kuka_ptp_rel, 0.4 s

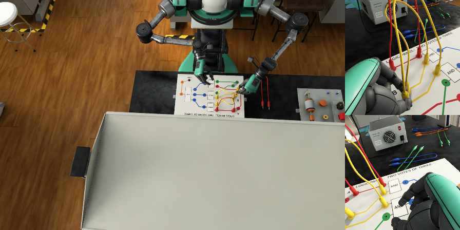R joints 92 44 -88 127 25 -72 139, 542 -2 112, 38 64 -67, 86 -51 0, 12, tips 15 28 125, 15 66 126, 6 44 74, -10 40 66, -22 39 60. L joints 88 63 -74 100 95 -48 30, 587 162 97, -13 -51 -85, -97 22 1, 2, tips 15 -36 125, 16 -59 125, 7 -45 63, -10 -43 57, -22 -41 52. Torso joints 167. Base. Camera 1307 -55 1396, -38 -11 -92, -8 99 -8

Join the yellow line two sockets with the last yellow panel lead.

R: GRIP(11.6)
L: PTP_REL {A1 0.60, A2 -0.65, A3 -0.73, A4 0.06, A5 -2.48, A6 -1.24, A7 1.18}
L: GRIP(0.0)
